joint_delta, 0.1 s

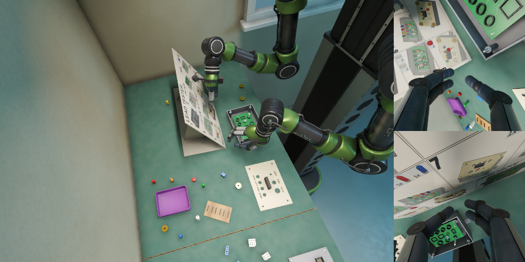R joints 17 -18 139 40 -106 120, 339 -228 122, 0 0 -100, -50 -86 0, 19, tips 0 -19 145, 12 18 147, -12 18 147. L joints -44 -20 133 -11 -108 -11, 348 5 99, 55 -44 -71, -37 64 -67, 20, tips 0 19 145, 12 -18 147, -12 -18 147. Torso joints 608. Base. Camera 592 390 926, -12 -51 -85, -92 38 -9

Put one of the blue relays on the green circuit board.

R500500500500500500499t500500500i500500500m500500500 L453528478302482247499t500501500i500500500m500500500 B500500500
